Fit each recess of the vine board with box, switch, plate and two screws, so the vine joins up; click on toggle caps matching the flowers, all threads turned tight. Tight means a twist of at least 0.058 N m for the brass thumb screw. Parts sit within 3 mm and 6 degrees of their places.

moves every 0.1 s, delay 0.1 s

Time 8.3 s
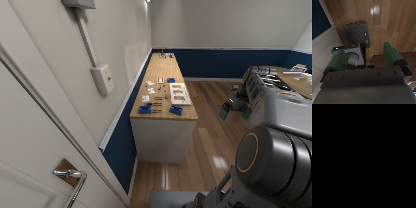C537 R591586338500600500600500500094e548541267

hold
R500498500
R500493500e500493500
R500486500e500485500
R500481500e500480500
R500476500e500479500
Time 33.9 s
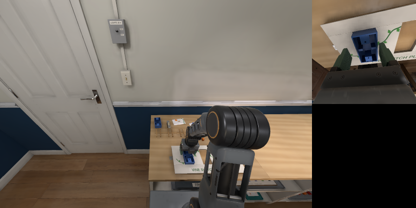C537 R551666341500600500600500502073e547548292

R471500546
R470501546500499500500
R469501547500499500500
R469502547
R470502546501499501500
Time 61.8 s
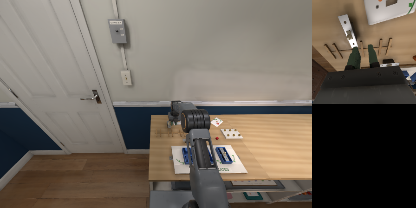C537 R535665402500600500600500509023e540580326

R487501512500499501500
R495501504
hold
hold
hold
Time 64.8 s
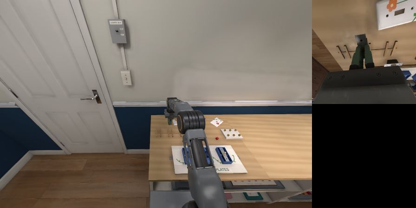C537 R530660404500600501600500509008e537582327

R517493451
R518497449499501500500
R518500449499502499500
R518500449
R518499449500502500500
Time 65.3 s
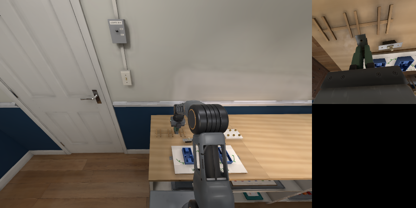C537 R540658377500600501600500506008e541560310

R518499450
R518500449499502500500
R518500449
R517499451499501500500
R516500456500502500500
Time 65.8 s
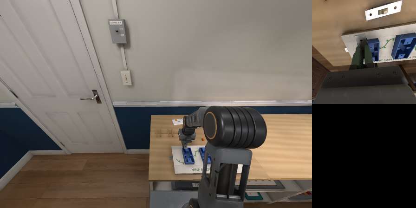C537 R550658349500600501600500503008e545548292

R511504470
R507508483
R503506493
hold
hold
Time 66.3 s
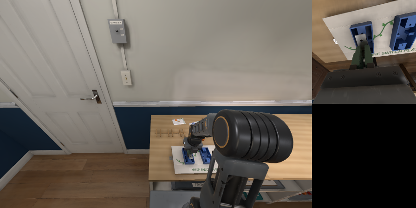C537 R554660337500600501600500502008e547545284

hold
hold
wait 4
R500505500
R501509500500501500500
R501510500
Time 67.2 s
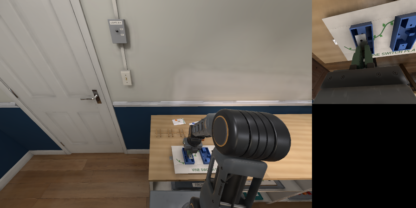C537 R554661337500600501600500502008e547545285

R500510500
R500512500
R500514500
R500512500
R500508500
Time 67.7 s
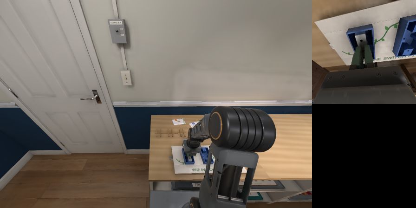C537 R554668337500600501600500501008e548548291

R500504500
hold
hold
R500502500501500500515
hold
hold
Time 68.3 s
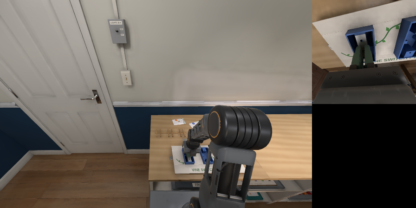C537 R554669338500600501600500501008e548548292

hold
hold
hold
hold
hold
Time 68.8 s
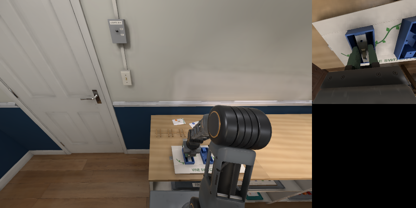C537 R554670337500600502600500501023e548549293

R500495500
R500486500
R500477501500501500500
R501472502500503500500
R503476509499511500500
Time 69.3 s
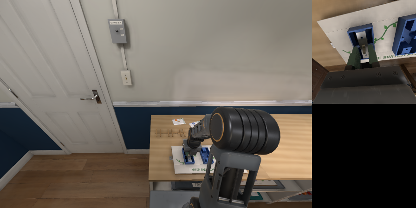C537 R554664338500600502600500500023e547546288

R505486519499525500500
R508498528500536500500
R510507532500543500500
R510512534500547501500
R510514535500548501500
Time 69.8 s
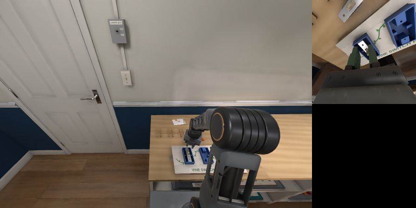C537 R557659349500600501587500451023e548548291

R509513533500546500500
R509512532500544500500
R508510526500536500500
R505507518500525500500
R503504510500514500500
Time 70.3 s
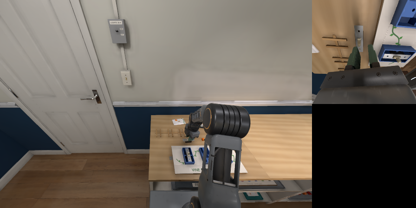C537 R562665366500600500522500402023e552558306

hold
R500500500501501500500
hold
hold
hold
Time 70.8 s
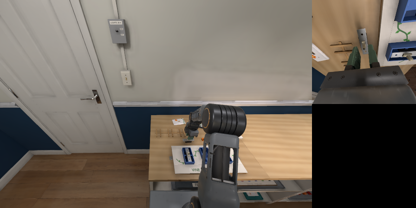C537 R563666369500600500509500400023e552559308

hold
hold
R501509501
R501518501500501500500
R500519500
R500514499
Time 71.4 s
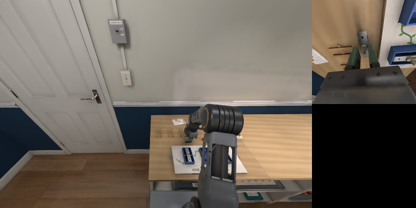C537 R563671369500600500509500400023e553561310

R500507499
hold
R500500500
hold
R500500501500500500477
hold
R500500500
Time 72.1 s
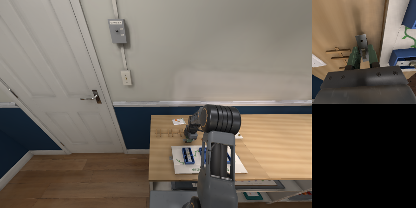C537 R563674369500600500509500400023e553563312

hold
hold
hold
hold
hold
R500490500
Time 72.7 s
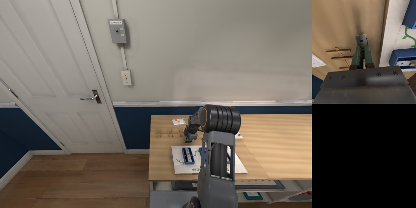C537 R563674369500600500509500400008e553563312

R500478500
R501469498500498500500
R503465495500493500500
R509473486499480500500
R516485476499467500500
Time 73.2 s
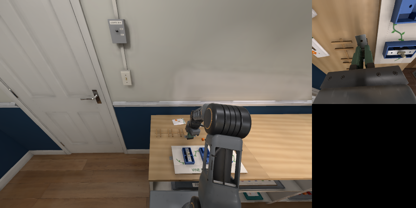C537 R564660367500600501518501402008e552557305

R521495470500459500500
R522501467500455500500
R522503466500453499500
R523503466500453499500
R521503468499455500500
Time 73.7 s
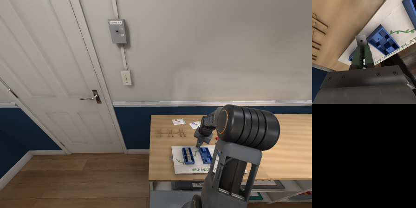C537 R576659350500600501584500446008e555550294

R519502472499459500500
R514502479500470500500
R509501487500481500500
R505501494499490499500
hold
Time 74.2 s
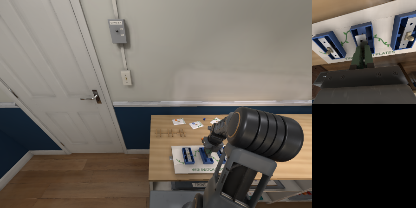C537 R584660338500600500600500500008e558548288

hold
hold
hold
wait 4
R499504499500500501500
R499509499500501501500
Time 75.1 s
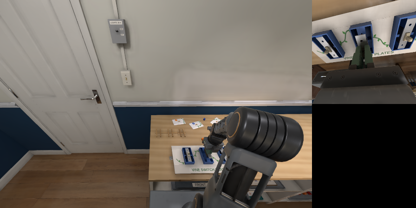C537 R584660338500600500600500501008e558548288

R500510500
R500509500
R500511500
R500514500
R500512500
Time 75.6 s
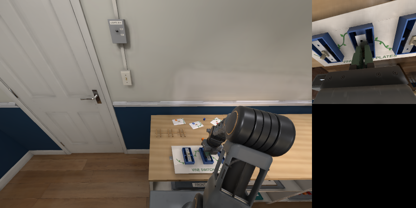C537 R584666338500600500600500500008e560550292

R500508500
R500504500
hold
hold
R500501500500500500515
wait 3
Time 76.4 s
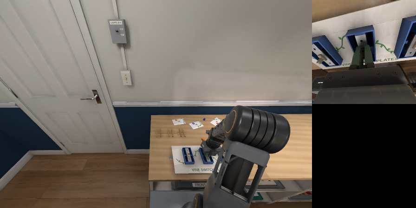C537 R584669338500600500600500500008e562552294

hold
hold
hold
hold
R500490500500500500540
R500480500500500500540
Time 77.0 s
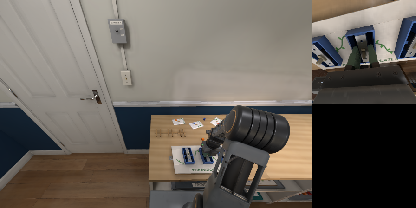C537 R584670338500600500600500500023e562552294

R498473503500498500540
R496471509500494500540
R490481524500485500540
R484495538500477500540
R480505547500473501540
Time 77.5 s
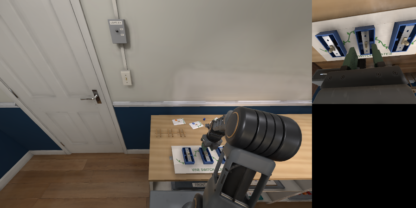C537 R582657343500600500599500512044e557548289

R478510550501470501540
R478512550501469500532
R478512550501469500500
R478512551501469500500
R479513550501470500500
